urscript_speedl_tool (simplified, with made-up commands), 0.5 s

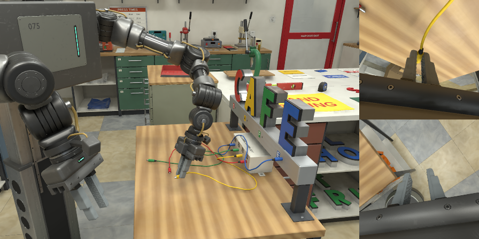R -165 384 467, 39 91 -12, -31 0 -95, 28. L 7 564 870, -32 92 -22, 55 -1 -84, 10. Base. Camera 637, 0 38 93, 100 0 0

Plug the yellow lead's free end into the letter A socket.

right: speedl(in_tool([0.000, 0.000, 0.000, 0.00, 0.00, 0.00]), a=5)
right: rq_move(189)
left: speedl(in_tool([0.149, -0.046, -0.121, -0.58, 0.01, -1.35]), a=5)
left: rq_move(255)
set_base([0.000, 0.000, 0.000])
